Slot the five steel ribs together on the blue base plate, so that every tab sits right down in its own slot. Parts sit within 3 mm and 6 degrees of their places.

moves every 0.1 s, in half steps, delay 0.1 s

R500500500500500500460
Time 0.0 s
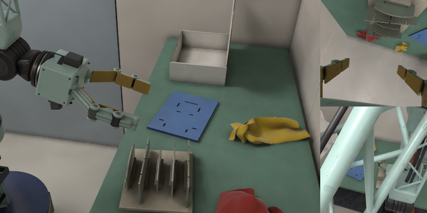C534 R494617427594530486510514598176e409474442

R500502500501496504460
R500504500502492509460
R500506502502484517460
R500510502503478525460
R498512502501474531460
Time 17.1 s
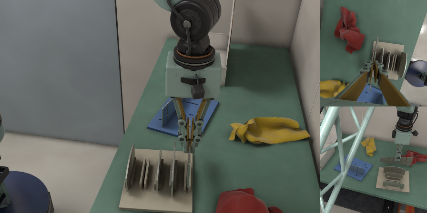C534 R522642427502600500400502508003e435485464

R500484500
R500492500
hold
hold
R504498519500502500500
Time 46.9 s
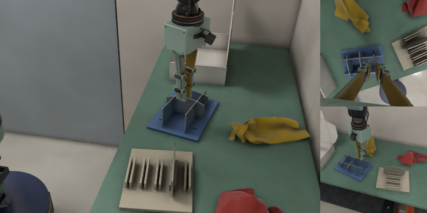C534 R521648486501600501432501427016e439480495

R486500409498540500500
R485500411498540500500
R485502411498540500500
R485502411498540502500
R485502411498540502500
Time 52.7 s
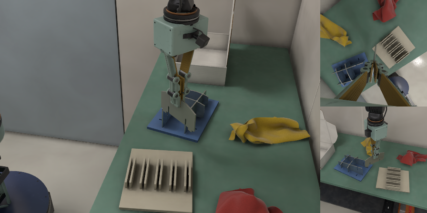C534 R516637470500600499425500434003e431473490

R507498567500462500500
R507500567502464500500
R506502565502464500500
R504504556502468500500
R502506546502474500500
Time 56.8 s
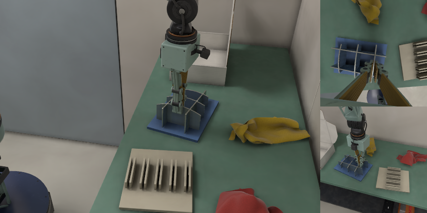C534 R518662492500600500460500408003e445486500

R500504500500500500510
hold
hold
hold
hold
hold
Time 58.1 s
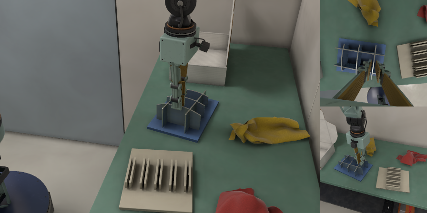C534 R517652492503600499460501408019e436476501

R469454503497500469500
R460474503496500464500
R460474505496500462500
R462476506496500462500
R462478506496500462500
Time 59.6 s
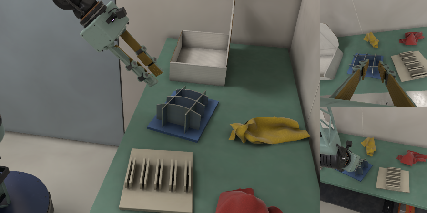C534 R497634494568573492468520408040e413457504

hold
hold
hold
hold
hold
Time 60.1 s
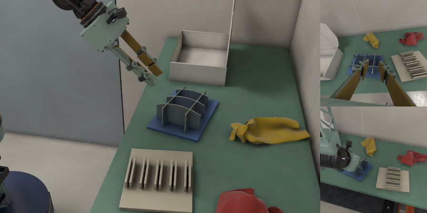C534 R497634495568573492468520408040e413457504

hold
hold
hold
hold
hold
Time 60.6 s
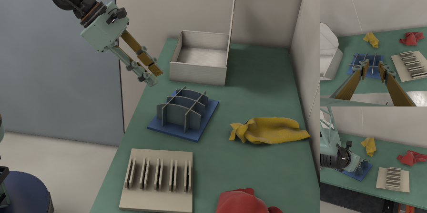C534 R497634495568573492468520408040e413457504

done
